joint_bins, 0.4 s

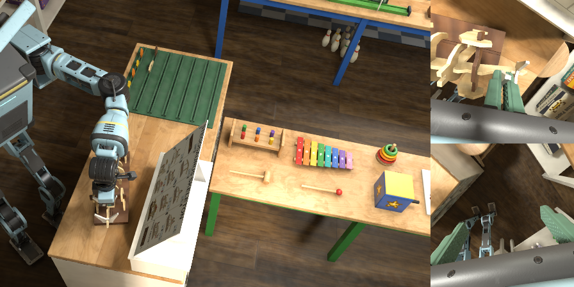R joints -2 131 34 104 127 -84 33, 433 -345 374, 0 0 -100, 0 -100 0, 110. L joints 116 17 -96 72 95 -88 100, 574 87 197, 0 1 -100, 71 -71 -1, 5. Torso joints 454. Base. Camera 1212 -321 1567, -31 50 -81, 77 64 9

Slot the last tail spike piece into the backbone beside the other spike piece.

128 128 128 128 128 128 128 255 125 128 127 127 126 130 128 0 128 128 128 128
